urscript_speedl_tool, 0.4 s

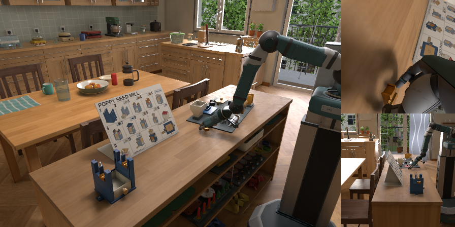R 207 659 1244, -19 72 67, -93 8 -35, 22, tips 15 23 124, 15 76 125, 6 43 74. Base. Camera 1474, 0 42 91, 100 -1 0

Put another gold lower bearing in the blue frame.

speedl(in_tool([-0.001, 0.000, 0.000, 0.03, 0.13, 0.10]), a=5)
rq_move(202)
set_thumb([0.000, 0.000, 0.000])
set_index([-0.002, -0.008, -0.001])
set_middle([0.000, 0.000, 0.000])
set_base([0.000, 0.000, 0.000])
